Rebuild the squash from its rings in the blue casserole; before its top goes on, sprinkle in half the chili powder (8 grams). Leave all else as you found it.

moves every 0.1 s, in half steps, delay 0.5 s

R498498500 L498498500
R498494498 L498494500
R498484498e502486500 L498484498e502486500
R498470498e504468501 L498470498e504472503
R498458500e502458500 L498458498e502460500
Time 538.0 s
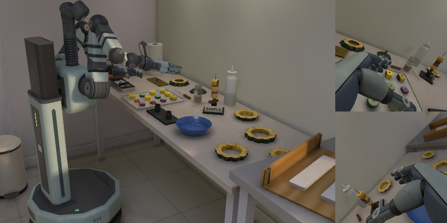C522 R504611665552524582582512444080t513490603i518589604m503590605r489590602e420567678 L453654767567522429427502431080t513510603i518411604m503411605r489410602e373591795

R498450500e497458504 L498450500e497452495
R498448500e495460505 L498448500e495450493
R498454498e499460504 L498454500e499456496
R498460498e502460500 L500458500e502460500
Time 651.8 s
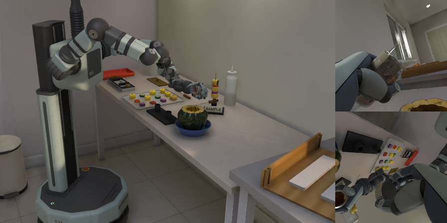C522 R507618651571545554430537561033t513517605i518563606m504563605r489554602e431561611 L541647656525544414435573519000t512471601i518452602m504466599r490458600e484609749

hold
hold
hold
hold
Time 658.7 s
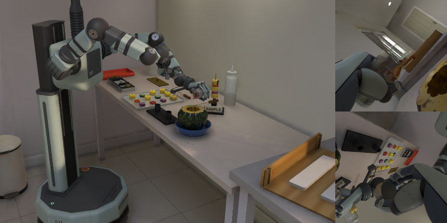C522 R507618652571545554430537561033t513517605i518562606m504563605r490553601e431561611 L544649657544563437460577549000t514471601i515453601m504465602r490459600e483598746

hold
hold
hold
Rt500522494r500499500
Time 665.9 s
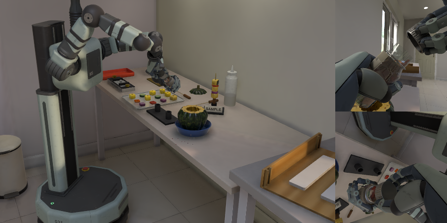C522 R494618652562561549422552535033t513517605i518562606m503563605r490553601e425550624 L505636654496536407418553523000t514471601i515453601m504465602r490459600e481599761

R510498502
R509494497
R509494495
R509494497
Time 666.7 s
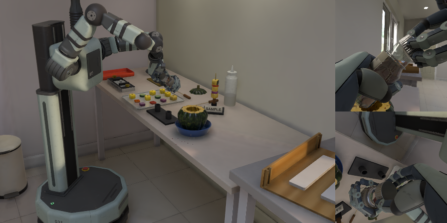C522 R497622654563562546423555531033t513517605i518562606m503563605r490553601e426550631 L505636654496536407418552523000t514471601i515453601m504465602r490459600e481599761

R501496504500488516500
R501500496500492512500
R499504492501494508500
R497506491499496506500
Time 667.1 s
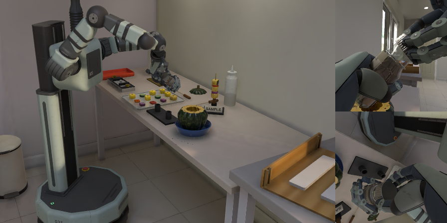C522 R498621655560565547420553529033t513517605i518562606m503563605r490553601e428552629 L505636655496536407418552523000t514471601i515453601m504465602r490459600e481599761

R497506493499496504500
R498504502
R497502510
R498506512
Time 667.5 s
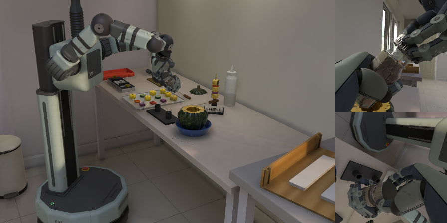C522 R499622654548571551413543522033t513517604i518562606m503563605r490553601e434560622 L505636654496536407418552523000t514471601i515453601m504465602r490459600e481599761

R500508512
hold
hold
hold
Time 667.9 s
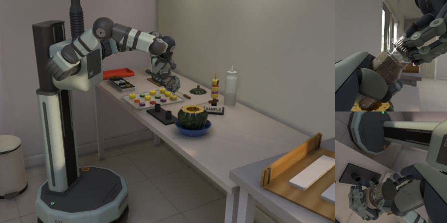C522 R499623655546572552411542520033t512517604i518562606m503563605r490554601e435562621 L505636654496536407418552523000t514471601i515453601m504465602r490459600e481599761

hold
hold
R497500504512518514500
R497500504524540528500
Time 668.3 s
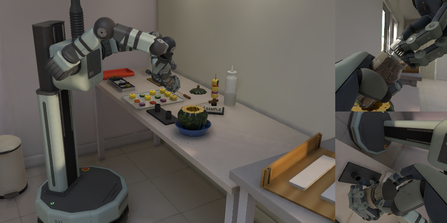C522 R499624656546572551411542520033t512516604i518562606m503563605r490554601e436562622 L505636655496536407418553523000t513471601i515453601m504465602r490459600e481599761

R498500500536556540500
R496498501543568547500
R497496504545572549500
R497494504547572552500
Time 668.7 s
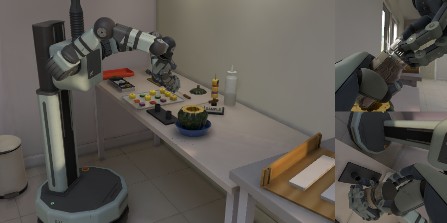C522 R499624656546573551411537527033t512516604i518562606m503563605r490554601e436564620 L505636655496535407418553523000t514471601i515453601m504465602r490459600e481599761

R499496504547572552500
R502496502545572549500
R502496502545572549500
R502496502545572549500
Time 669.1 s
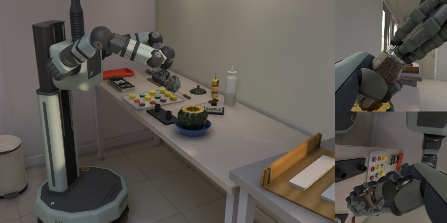C522 R499624656546573551431494572033t512516604i518562606m503563605r490553601e433570604 L505636655496535407418553523000t514471601i515453601m504465602r490459600e481599761

R502496500545574549500
R504496501545574551500
R504496499545574551500m501493498r499500500
R504496499545574549500e481490491
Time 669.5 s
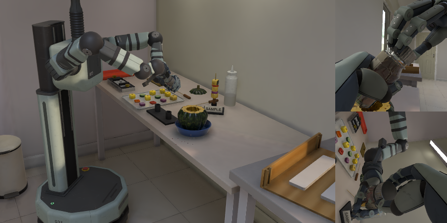C522 R499623657546573551481452585033t513516604i518562606m503563605r490553601e427572595 L505636655496535406418552523000t514471601i515453601m504465602r490459600e481599761

R502498498543572549500
R503500496541570549500r501501500
R504500499538564544500e504456539
R502500498535556538500
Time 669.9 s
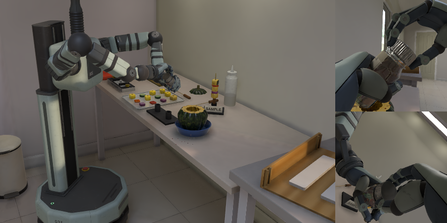C522 R500623657545573552554432549033t513516605i518562606m504562605r489553601e416571587 L505636654496535407418552523000t514471601i515453601m504465602r490459600e481599761

R503500496531554537500
R503500496530554539500r500499500
R501500496531556537500
R501500496534560542500
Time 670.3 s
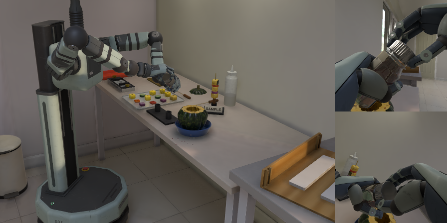C522 R500623656545573552586449497033t513516605i518562606m504562605r489554601e414566589 L505636654496536407418552523000t514471601i515453601m504465601r490459600e481598761

R501500494539568549500
R499502494543574551500
R499502496544576553500
R497502495544574553500
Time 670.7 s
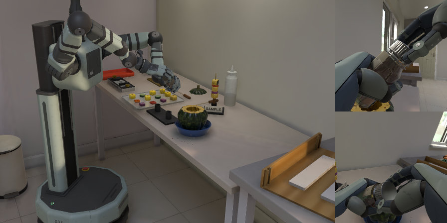C522 R500623656545572553586481453033t513516604i518562606m504562605r490554601e415554603 L505636654496536407418552523000t514471601i515453601m504465601r490459600e481599761

R495502495544574553500
R494502497543570549500
R494502499536556542500
R492498497524538530500
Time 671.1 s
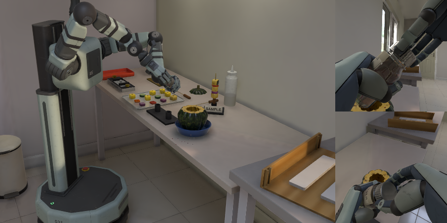C522 R500624656546572552542534416033t512516604i518561606m504562605r490554602e419547620 L505636654496536407418552524000t514471601i515453601m504465601r490459600e481599761

R491494495512518516500t509524495i499489497r500497499
R488492496
R490494497502502502500t512525494
R492496497
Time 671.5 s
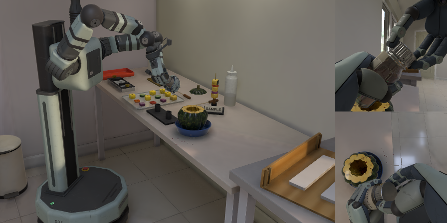C522 R500624655547572551483564425034t507515604i518561606m505563605r490555602e425551622 L504637654496536407418552524000t514471601i515453601m504465601r490459600e481599761

Rt513525494
hold
Rt514526493
Lt504468484r500501500
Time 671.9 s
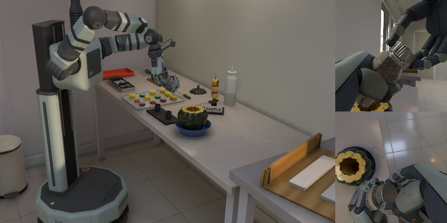C522 R499623655547572551474566430033t506515604i519559605m505563605r489556602e426552622 L504636654495536407419553525000t514471601i515454601m504465601r490459600e481598761

Lt502475490i502509498m500499500r500496502
Rt514526493 Lt499497501i501493503m499480505r499484504
Lt498520504i501475504m499467505r499470503
Lt499523503i501473503m499466503r499472501
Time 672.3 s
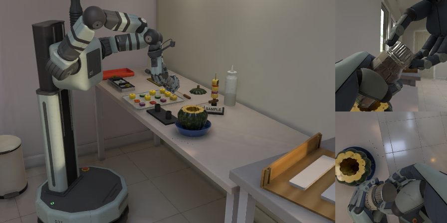C522 R499623655547572551474566430033t508515604i519560605m505562605r489555602e426551622 L504636654495537407419552525000t514471601i515454601m504465601r490459600e481598761

Rt510525494i498487497m499493499r500499500 Lt498527501i502476500m500478500r501481499
Rt500521494i499484496r500501501 Lt499516499i501489499m500487498r501489498
Rt496520495 L498500500t500506499i501498499m500494499
Rt494520495m501493498r500502500 Lt500499499i500502500
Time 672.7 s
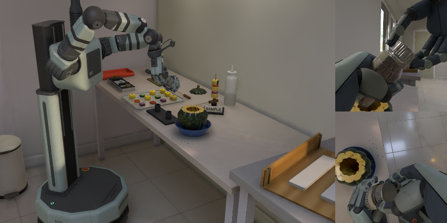C522 R499623655546572551473566430034t512515605i519561605m505563605r489554602e426551622 L504636654495537407418552525018t514476603i516443605m504448606r489445604e481598761

L497496506t500498500
L498492516
Rt497521494r500498500 L499486534
L500480551e482490552
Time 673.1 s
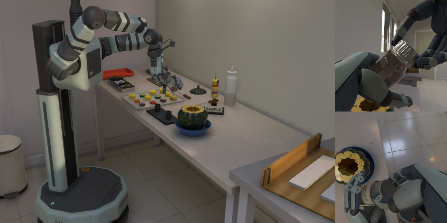C522 R499623655546573551473566430032t522518605i518564606m503562606r489554602e425551622 L505636655496536407418552523064t513500604i518422605m503425605r490424602e481598761

R497498495498496500500t497522494 L499474561
R498498488496492499500i499485497r500501500 L498474562
R500498476492486499500 L499480548
R500500464488478498500 L499488530
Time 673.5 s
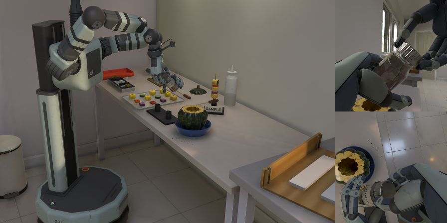C522 R499623654546573551473566431033t518517605i518563605m503562606r489555602e425551622 L505635658496536407418552523062t512498604i518423605m503424605r490423602e480597765

R501500456486474498500 L500492514
R501498452484472498500
R499498451484470500500 L496498499
R499500455484470500500t499521494r500499500
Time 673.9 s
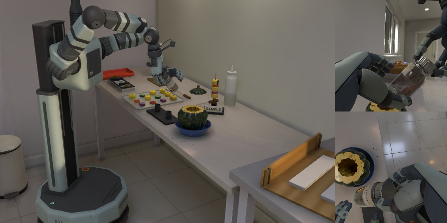C522 R499623652543574551477564427033t515517605i518563605m503563606r489554602e425551621 L505630671496536407418553523062t512498604i518423605m503424605r490423602e474594778

R501500456484472498500
R501500454482472499500
R501500454482470499500
R501500456484470498500
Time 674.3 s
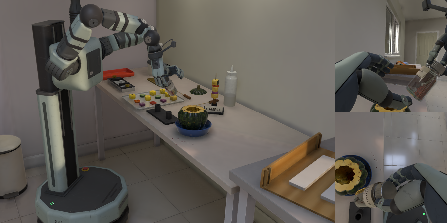C522 R499623642532580550495555416033t514517605i518563606m503563606r489555602e423550621 L505629673496536407418553524062t512498604i518423605m503424605r490423602e473593780

R498500457486472498500
R498500459486474500500
R499498465486480500500
R499498478490486498500
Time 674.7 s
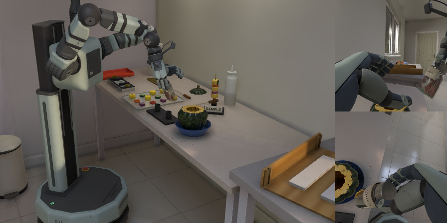C522 R500624632522587545515543411033t513517605i518562606m504563606r489554602e421548620 L505629673496536407418553523062t512498604i518423605m503424605r490423602e473593780

R498498490496492499500
R497498495
hold
hold
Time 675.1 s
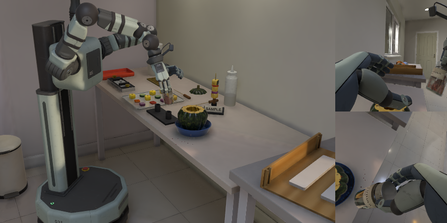C522 R500624623514591539532533411033t513517605i518562606m504563606r489554602e419548619 L505629673496536407418553523062t512498604i518423605m503424605r490423602e473593780

hold
hold
hold
hold
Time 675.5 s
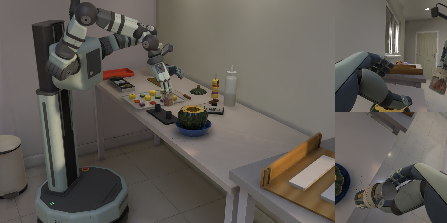C522 R500624621512592538535531412033t513517605i518562606m504563606r489554602e419548619 L505629673496536407418553523062t512498604i518423605m503424605r490423602e473593780

B500500503
B500500506
B501500508
B501500510
